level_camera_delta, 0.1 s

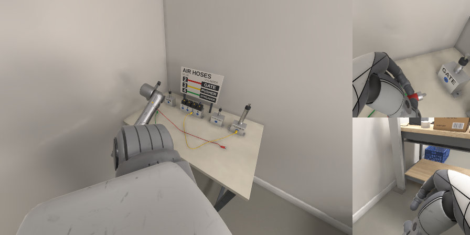R 519 574 -187, 20 82 54, 94 0 -34, 10, tips 17 32 122, 18 70 124, 7 47 80, -11 44 72. L -130 507 766, 52 79 34, 72 -18 -67, 0, tips 18 -40 122, 19 -62 123, 7 -49 67, -11 -46 60. Base. Head 70 41. Camera 1484, 0 66 75, 100 0 0

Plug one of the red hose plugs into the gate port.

R500500500500500500501t499499500i500501500m500500500r500500500 L459485523501505500500t503475488i505523486m500500501r500500500 B500500500 E500500
